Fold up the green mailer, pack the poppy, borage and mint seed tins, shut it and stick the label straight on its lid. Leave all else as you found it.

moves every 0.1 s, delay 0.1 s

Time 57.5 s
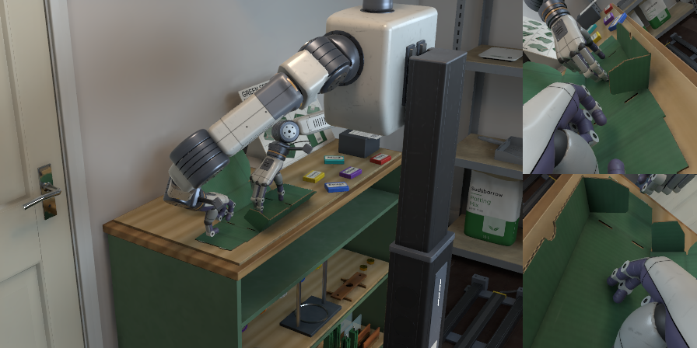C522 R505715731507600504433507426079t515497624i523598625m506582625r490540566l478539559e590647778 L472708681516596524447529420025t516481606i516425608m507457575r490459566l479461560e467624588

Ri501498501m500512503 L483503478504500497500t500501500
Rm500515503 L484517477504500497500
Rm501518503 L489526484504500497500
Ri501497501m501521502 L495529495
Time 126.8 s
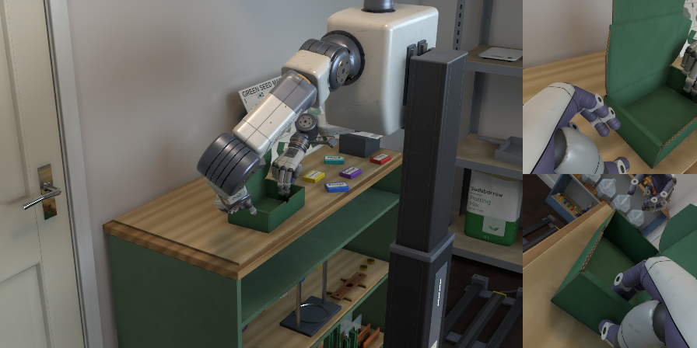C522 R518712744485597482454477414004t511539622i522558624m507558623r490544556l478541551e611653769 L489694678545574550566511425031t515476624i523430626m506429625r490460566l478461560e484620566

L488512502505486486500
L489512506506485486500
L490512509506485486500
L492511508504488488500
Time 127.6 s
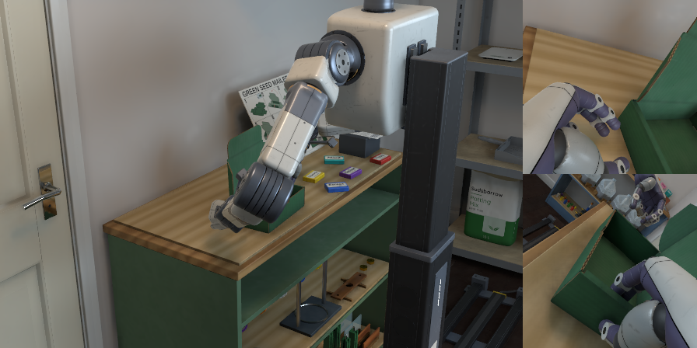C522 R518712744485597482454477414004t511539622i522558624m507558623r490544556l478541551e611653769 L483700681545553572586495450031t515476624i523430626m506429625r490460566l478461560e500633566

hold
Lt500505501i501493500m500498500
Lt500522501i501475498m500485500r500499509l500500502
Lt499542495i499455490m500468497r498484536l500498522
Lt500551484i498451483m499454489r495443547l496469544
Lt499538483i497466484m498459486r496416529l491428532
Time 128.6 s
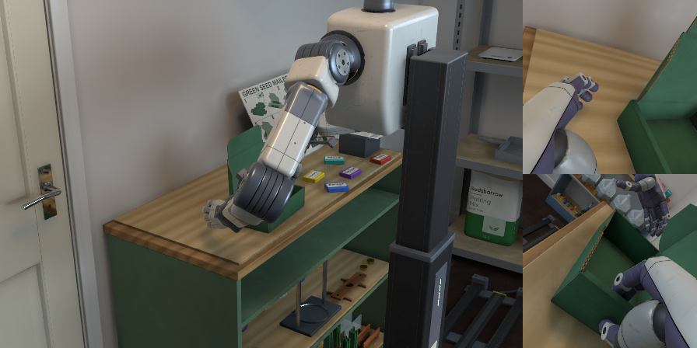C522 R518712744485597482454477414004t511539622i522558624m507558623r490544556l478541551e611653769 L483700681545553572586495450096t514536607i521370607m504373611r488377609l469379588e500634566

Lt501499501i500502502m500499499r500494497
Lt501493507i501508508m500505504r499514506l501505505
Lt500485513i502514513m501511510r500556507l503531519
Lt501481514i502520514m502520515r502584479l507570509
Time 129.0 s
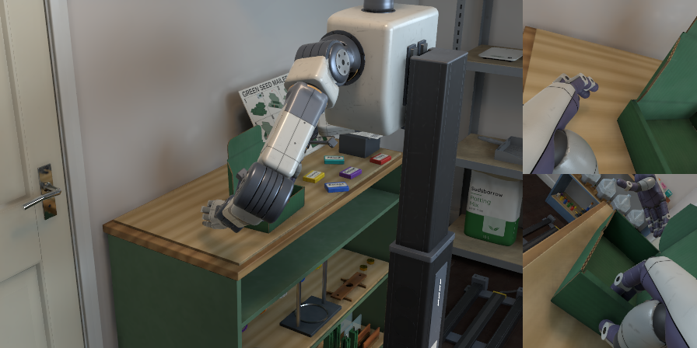C522 R518712744485597482454477414004t511539622i522558624m507558623r490544556l478541551e611653769 L483700681545553572586495450096t515533610i522374612m504373611r487378609l470380589e500634566

Lt500483510i502514509m502514511r502570459l508577477
Li501512505m501513507r503534457l506551459
Li500505502l503517467
Lt500498501r501501492l500501486
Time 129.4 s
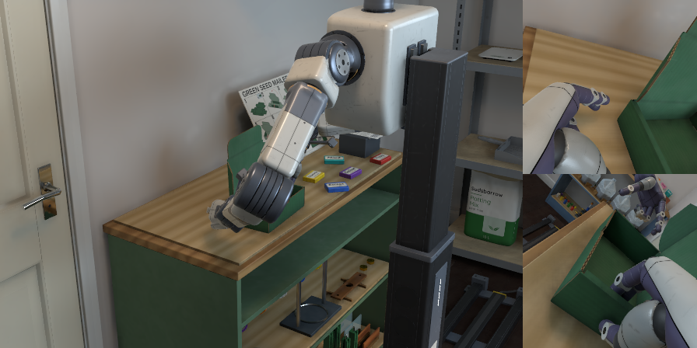C522 R518712744485597482454477414004t511539622i522558624m507558623r490544556l478541551e611653769 L483700681545553572586495450096t515515622i524391623m506389624r489459576l478460576e500634566

Rt506519492i499493497m499492496 Lr500501497l500500495
Rt502508498i500497499m499497499 Lr500500498l500500496
Rt500499500i500501500m500501500r500500501
Rt500497500i500503500m500503500r500500501 Lr500500499
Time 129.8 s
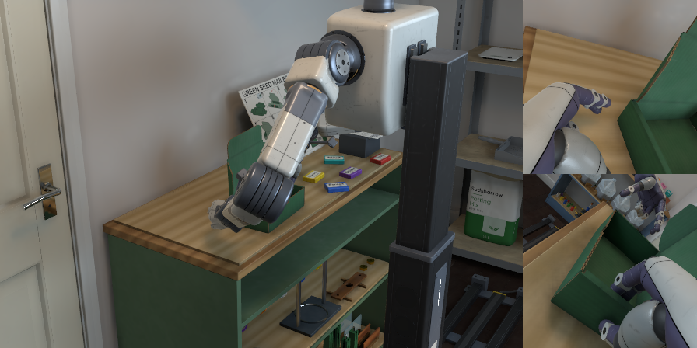C522 R518712744485597482454477414006t511537622i523558624m507558624r490544556l478541551e611653769 L483700681545553572586495450096t515512623i523394624m506393625r490460567l478461560e500634566

Rt500496500i500505500m501505500r500500501
Rt502484501i500515501m500515501r500499502l500500501
Rt503468501i501526501m500523501r500497507l501497503
Rt504459501i501535501m499528502r500497510l501498505
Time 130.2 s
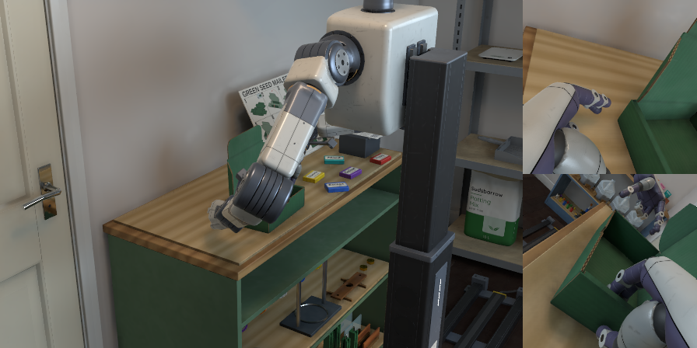C522 R518712743485597481454476414026t512527623i523568625m507568624r490544555l478541552e611653769 L483700681545553572586495450096t515512623i523394624m506393625r490460566l478461560e500634566

Rt502474501m499528500l501499503
Rt501486500m500518500r500499509l500500502
Rt500497500r500499509l500500502
Ri500501500m500503500r500499509
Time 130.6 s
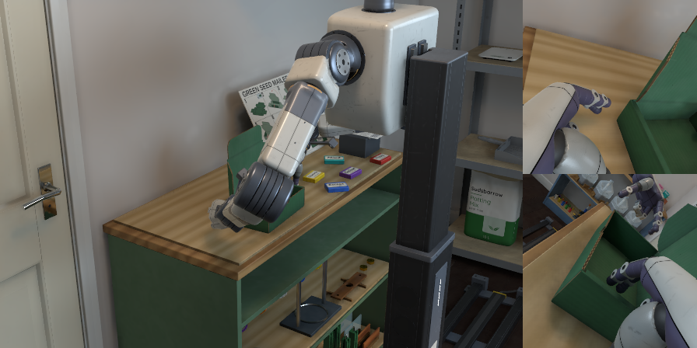C522 R518712744484597481454475415091t515493624i524599625m507599625r490539560l478539556e611653769 L483700681545553572586495450096t515512623i523394624m506393625r490460566l478461560e500633566

R501515497i500501500r499500510
R503499496r499500511l501500502
R507477495r499501511
R510460497499501496500r500504510
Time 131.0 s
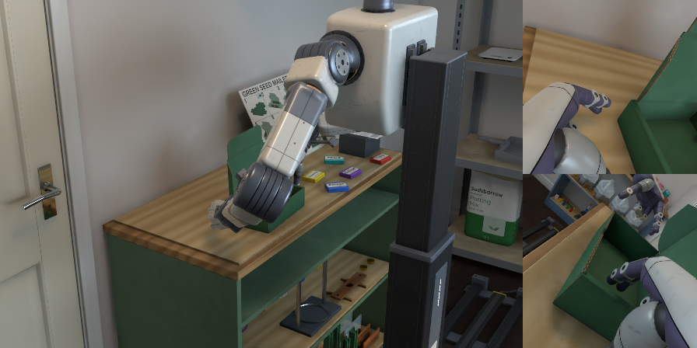C522 R519709743487597480453476415092t515493624i524600625m506600625r490538571l479539558e613652770 L482700681545553572586495450096t515512623i523394624m506393625r490460566l478461560e500634566

R513453502500504497500r500501501l500500501
R517467506500510497500r500501497
R518484512500515497500r500499495
R518496516500519497500r501499496
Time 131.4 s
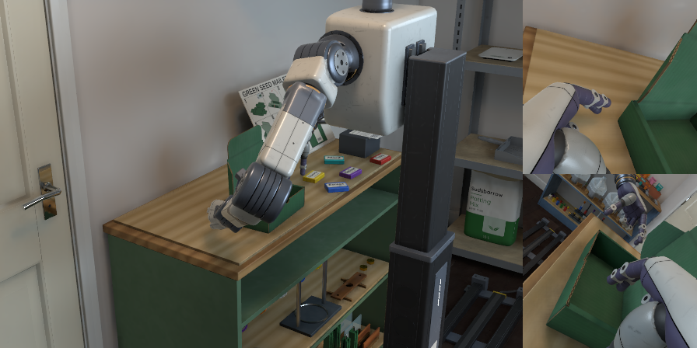C522 R524695745488598482445478419092t515493624i524600625m506600625r490540571l479539559e619646774 L482700681545553572586495450096t515512623i523394624m506393625r490460566l478461560e500633566

R518499517501520497500r500500498
R519499517501520497500r500500498 L500501500
R519499517501520497500
R519499517500521497500r500500498
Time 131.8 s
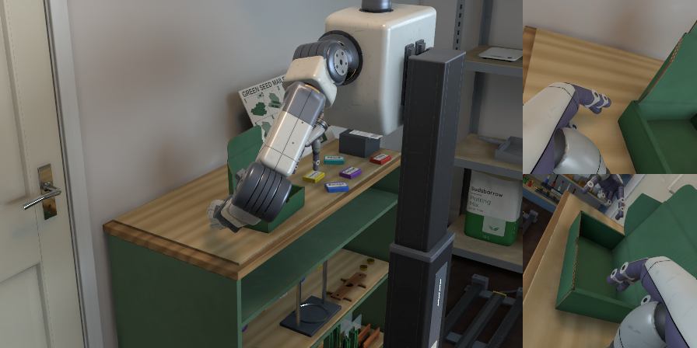C522 R533694753488598487422482440092t515493624i524600625m506600625r490539568l479539559e635637774 L482700681545553572586495450096t515512623i523394624m506393625r490460566l478461560e500633566

R519500517500521497500
R518499517501520497500r500501499e526484492
R518499517501519497500
R519499517501520497500
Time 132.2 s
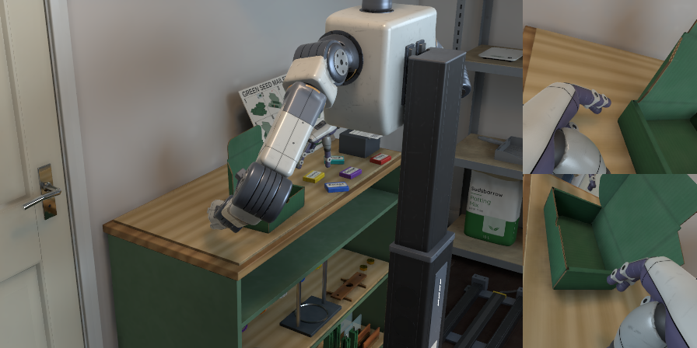C522 R539693759489599490409486462092t515493624i524600625m506600625r490540566l479539559e644631772 L482700681545553572586495450096t515512623i523394624m506393625r490460566l478461560e500634566

R519499518501520497500
R519499518501520497500
R518500518501520497500
R518500517501521496500
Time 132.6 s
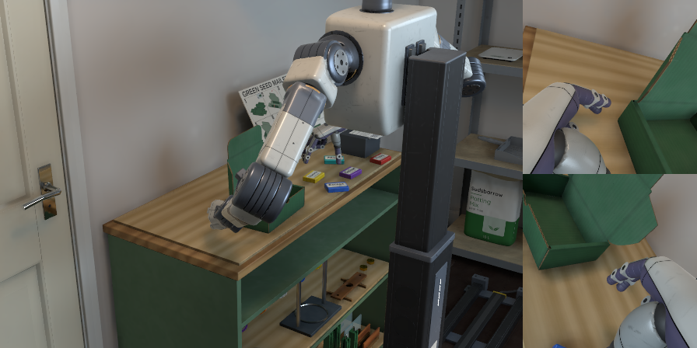C522 R547693767490599494401490489092t515493624i524600625m506600625r490540567l479539559e653627767 L482700681545553572586495450096t515512623i523394624m506393625r490460566l478461560e500634566

R518499517501521496500
R518499517501520497500
R518499518501520497500
R518500518501520497500e505515464
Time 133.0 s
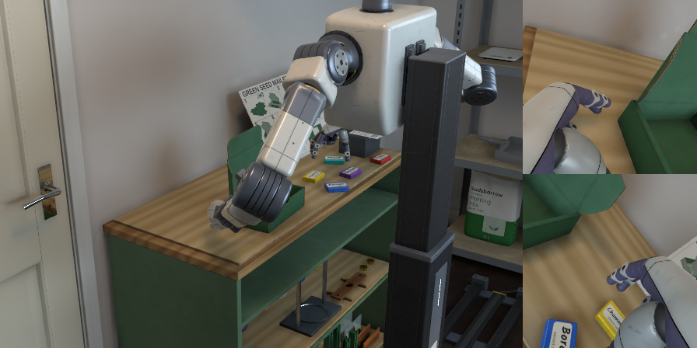C522 R555692775494600497402495521092t515493624i524600625m506600625r490540567l479539559e660630751 L482700681545553572586495450096t515512623i523394624m506393625r490460566l478461560e500634566

R518500518501520497500
R518500518501520496500
R517500518501520496500
R512500513501514498500
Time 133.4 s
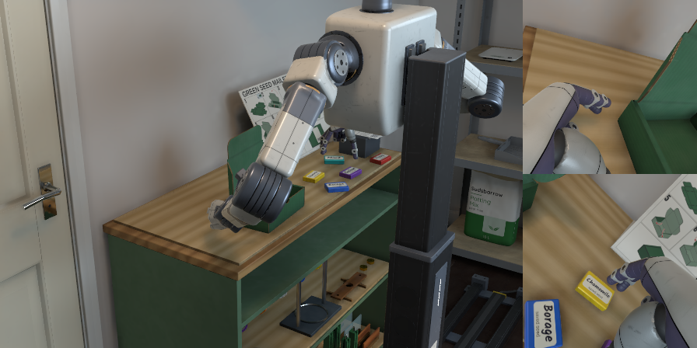C522 R562692781498600499410498544092t515493624i524600625m506600625r490540567l479539559e660635741 L482700681545553572586495450096t515512623i523394624m506393625r490460566l478461560e500634566

hold
R501500501
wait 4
R500500498
R501499498
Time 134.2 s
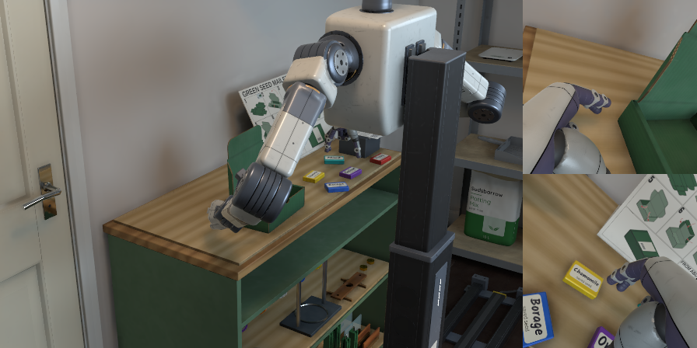C522 R564692783499600500414499552092t515493624i524600625m506600625r490540567l479539559e660637736 L482700681545553572586495450096t515512623i523394624m506393625r490460566l478461560e500634566

hold
hold
hold
R507501507500508500500
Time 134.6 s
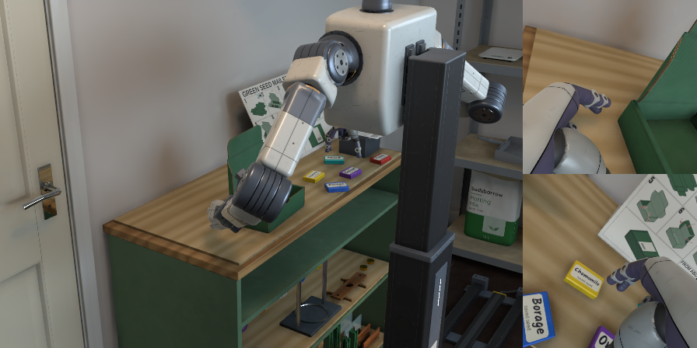C522 R564692783499600500414499552092t515493624i524600625m506600625r490540567l479539559e660637736 L482700681545553572586495450096t515512623i523394624m506393625r490460566l478461560e500634566

R514501514500516500500
R518500518500521501500
R518500519500521502500
R518501519500521503500
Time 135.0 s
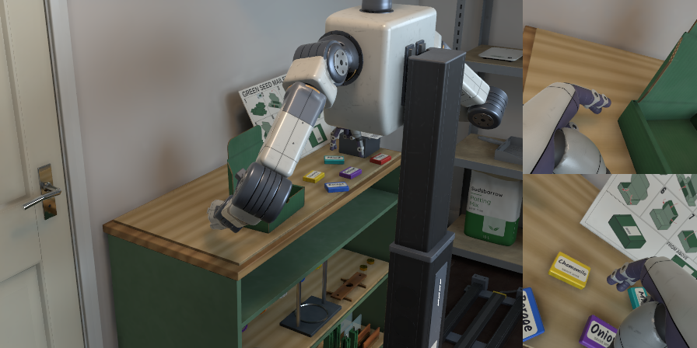C522 R569692787498600500425499566092t515493624i524600625m506600625r490540567l479539559e659640729 L482700681545553572586495450096t515512623i523394624m506393625r490460566l478461560e500634566

R518501519500521502500
R517501519500520502500
R518501519500520502500
R518502518500520503500
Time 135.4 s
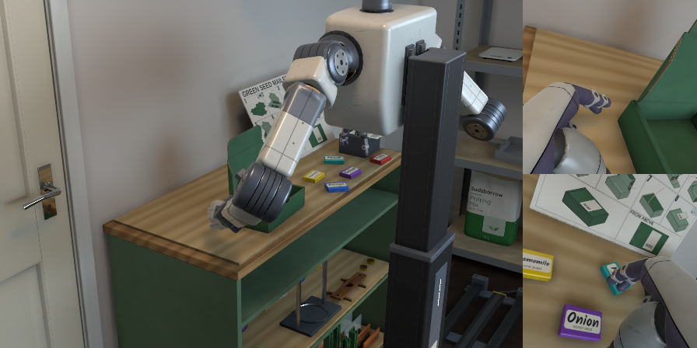C522 R576692795495600501447497585092t515493624i524600625m506600625r490540567l479539559e654646720 L482700681545553572586495450096t515512623i523394624m506393625r490460566l478461560e500634566

R517501518500521503500
R517502518500521502500
R517502519500520502500
R517502519499520502500e484511499
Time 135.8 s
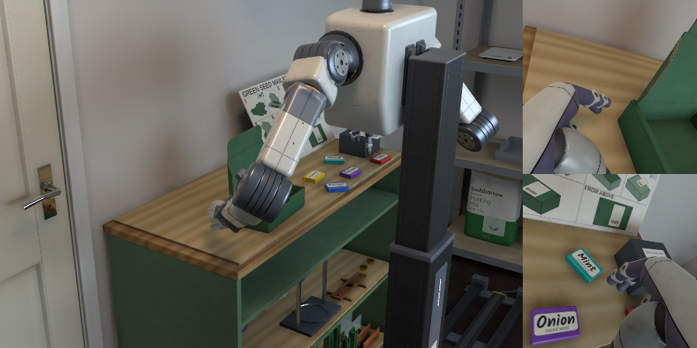C522 R584693803491600503477495597092t515493624i524600625m506600625r490540567l479539559e645653714 L482700681545553572586495450096t515512623i523394624m506393625r490460566l478461560e500634566

R517501519499520503500e492506506
R518502519500521502500e491507506
R518502519500520502500e487509505
R517502518500520502500e491507509
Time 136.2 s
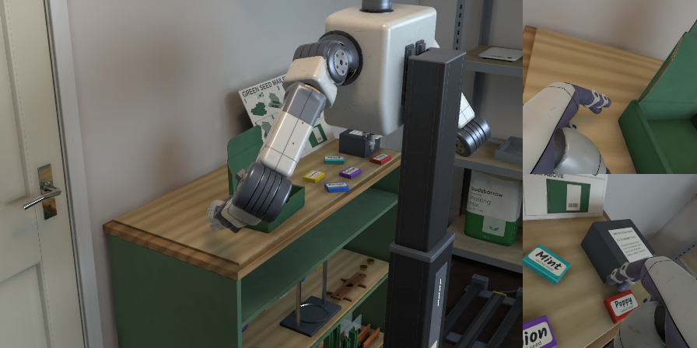C522 R591694811488599505505496600092t515493624i524600625m506600625r490540567l479539559e640656716 L482700681545553572586495450096t515512623i523394624m506393625r490460566l478461560e500634566

R516501519500520502500e493505512
R517502519500521502500e488508511
R517501519500520503500
R517502518500520503500
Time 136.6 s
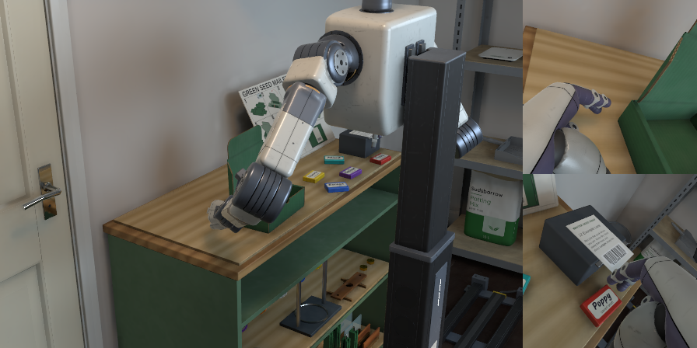C522 R596694818487599508530497595092t515493624i524600625m506600625r490540566l479539559e637658719 L482700681545553572586495450096t515512623i523394624m506393625r490460566l478461560e500634566

R516502518500520502500
R514503516500520502500
R512505514499520502500
R508514512499514501500
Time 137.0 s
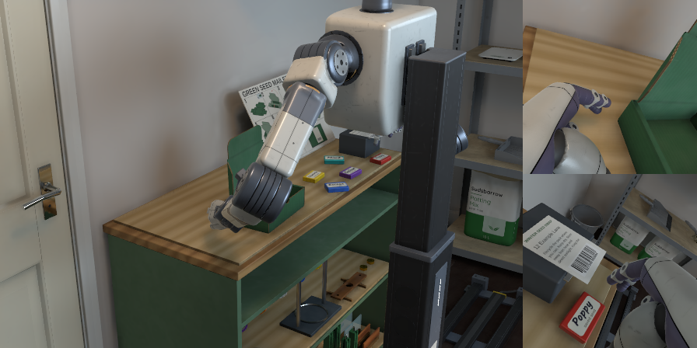C522 R603695825486598511555499583092t515493624i524600625m506600625r490540566l479539559e629663723 L482700681545553572586495450096t515512623i523394624m506393625r490460566l478461560e500634566

R505521511500507500500
R502517507
hold
hold
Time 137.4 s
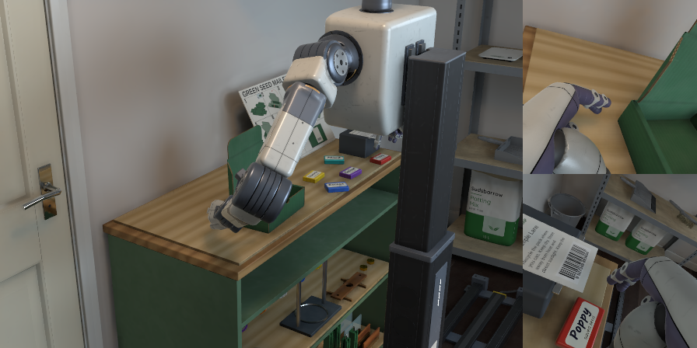C522 R605702830486598512566500575092t515493624i524600625m506600625r490540567l479539559e623665726 L482700681545553572586495450096t515512623i523394624m506393625r490460566l478461560e500634566

hold
R500500500
hold
R501500501
hold
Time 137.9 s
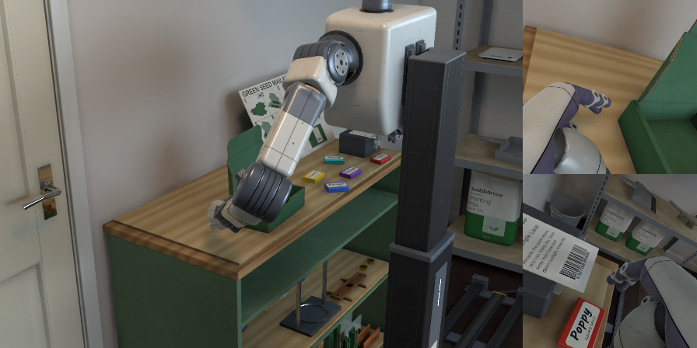C522 R605702830486598513566500575092t515493624i524600625m506600625r490540567l479539559e623665726 L482700681545553572586495450096t515512623i523394624m506393625r490460566l478461560e500634566

hold
hold
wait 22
R498519502500498500500t500502500i500498500m500498500e502499500
R497536504500496500500t500505500i500495500m500495500
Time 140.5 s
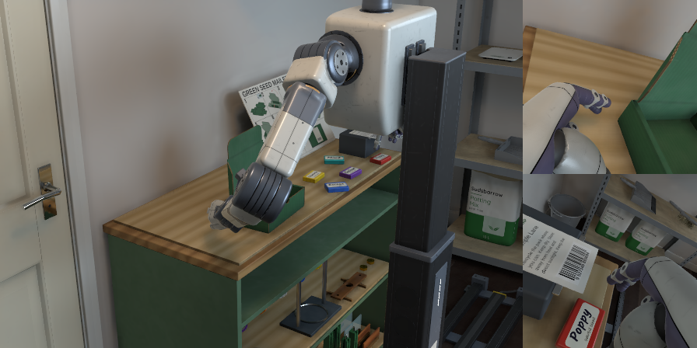C522 R605702830486598513565499576092t515493624i524600625m506600625r490540566l479539559e623665726 L482700681545553572586495450096t515512623i523394624m506393625r490460566l478461560e500634566

R497539504
R497526503t500504500i500496500m500495500
R497513501t500504500i500496500m500495500
Rt500504500i500496500m500495500
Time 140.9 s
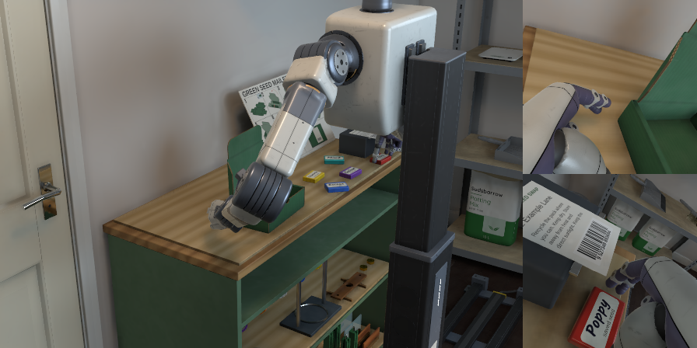C522 R604715831486598512563500578081t515499625i524594626m506594625r490540566l479539559e622665727 L482700681545553572586495450096t515512623i523394624m506393625r490460566l478461560e500634566

Rt500504500i500496500m500495500
R501500500t500504500i500496500m500495500
Rt500504500i500496500m500495500
Rt500504500i500496500m500495500
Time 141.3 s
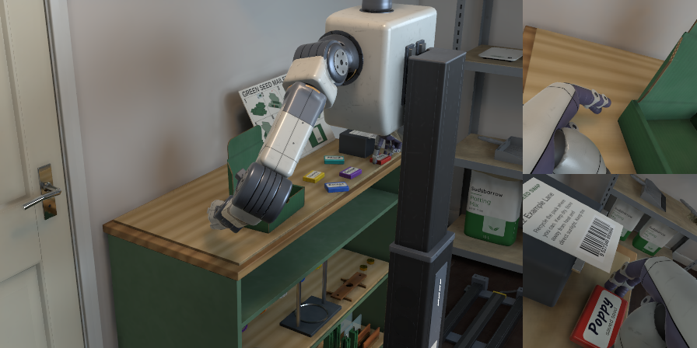C522 R604715831486598512563499578069t515504625i524589626m506588625r490540566l479539559e621665727 L482700681545553572586495450096t515512623i523394624m506393625r490460566l478461560e500634566

Rt500499500i500496500m500499500
Ri500501500
Rt500509500i500497500m500496499r500500499l500500499
Rt501519499i500494500m500492499r500500497l500500497
Rt501524499i499489500m500489499l501500497
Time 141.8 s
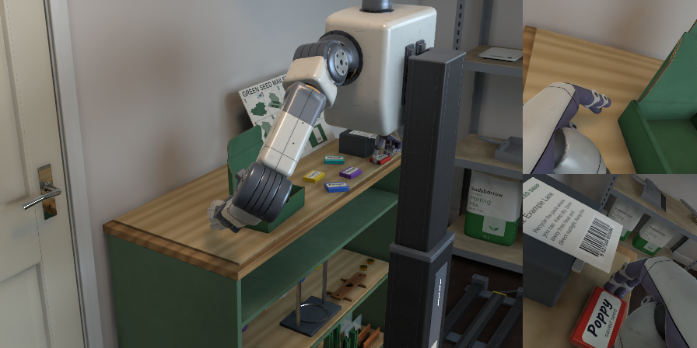C522 R604715831486598512563499578067t515505625i524587625m506586625r490540566l478539559e621665727 L482700681545553572586495450096t515512623i523394624m506393625r490460566l478461560e500634566

Rt501521499r500500497
Rt501522498i499487499m500487498r500500497l501501498
R500497499l501501498
R503480497r500500497l500500498
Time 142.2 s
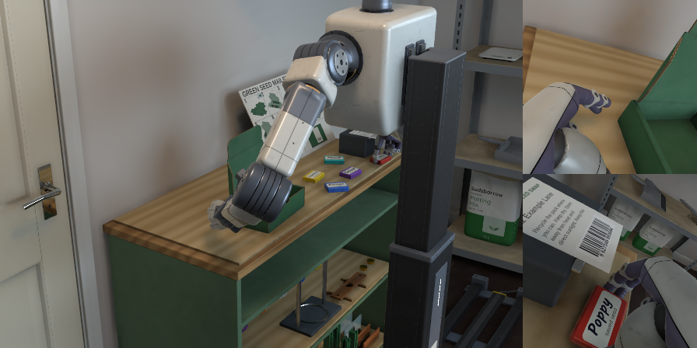C522 R604715831486598512563499578065t515506625i524586625m507586625r490540562l479540556e622665727 L482700681545553572586495450096t515512623i523394624m506393625r490460566l478461560e500634566

R506459494t501523498i499489500r500500497l500500498
R503447488500499500500e516495495
R496449481500497500500r500501497l500501498e517494493
R485463473500491500500e528488490
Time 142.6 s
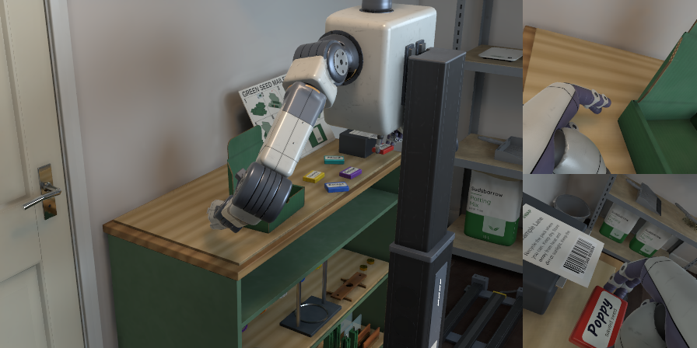C522 R605700828486598512562499578065t515506625i524586626m507585625r490540559l479540553e627663724 L482700681545553572586495450096t515512623i523394624m506393625r490460566l478461560e500634566

R475479467500485500500e530486484
R467492461499481500500r500501498l500501499e525487479
R462498459499480501500e525486483
R461501458500481501500e523486485
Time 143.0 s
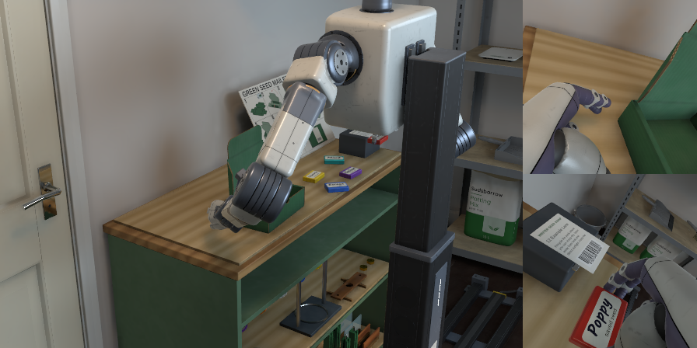C522 R595692814484598509545499589065t515506625i524586626m507585625r490541557l478541552e637658718 L482700681545553572586495450096t515512623i523394624m506393625r490460566l478461560e500634566

R460502457500481500500r499502499e517488485
R461502457500481500500e508493484
R460501458499481501500e510492491
R461501458499482501500e510492496
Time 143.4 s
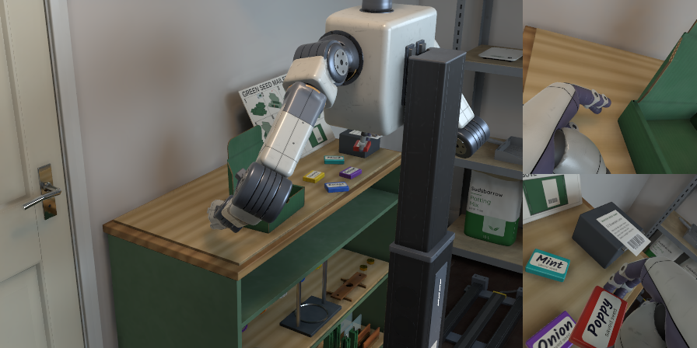C522 R579692797482598505520499598065t515506625i524586626m507585625r490543556l478542551e643654712 L482700681545553572586495450096t515512623i523394624m506393625r490460566l478461560e500634566

R461500458500481500500e507494497
R461501458500481500500e505497501
R461501458499481500500e503499505
R460501458499481501500e499501505
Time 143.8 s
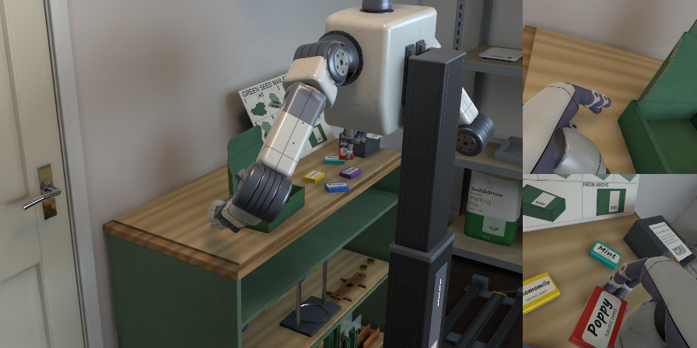C522 R563692779482598500494499600065t515506625i524586626m507585625r490543556l478542551e645653712 L482700681545553572586495450096t515512623i523394624m506393625r490460566l478461560e500634566

R460501458500482501500e493505502
R461501458500482501500
R461500458500481500500
R460500458499481500500
